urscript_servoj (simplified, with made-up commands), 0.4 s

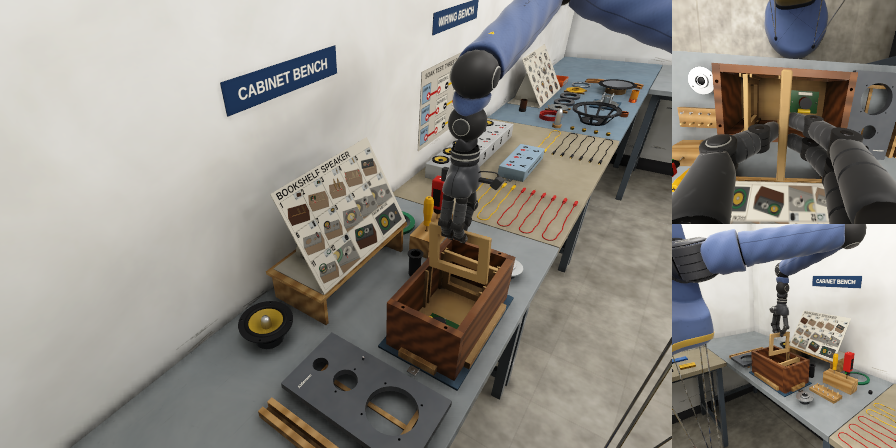R joints 109 46 -116 130 -71 5 93, 569 -220 303, -5 3 -100, 21 98 2, 6, tips 0 -16 176, 15 12 178, -15 13 178. Torso joints 890. Base. Camera 437 629 890, 40 -73 -56, -90 -44 -6
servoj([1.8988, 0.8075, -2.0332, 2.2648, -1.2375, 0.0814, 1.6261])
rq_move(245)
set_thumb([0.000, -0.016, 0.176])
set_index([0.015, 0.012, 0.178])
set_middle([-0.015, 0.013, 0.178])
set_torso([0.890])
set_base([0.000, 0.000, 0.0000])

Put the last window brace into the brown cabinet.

servoj([1.8799, 0.8045, -2.0366, 2.2478, -1.2314, 0.0801, 1.6120])
rq_move(255)
set_thumb([0.000, 0.007, 0.165])
set_index([0.015, -0.006, 0.169])
set_middle([-0.015, -0.005, 0.170])
set_base([0.000, 0.000, 0.0001])
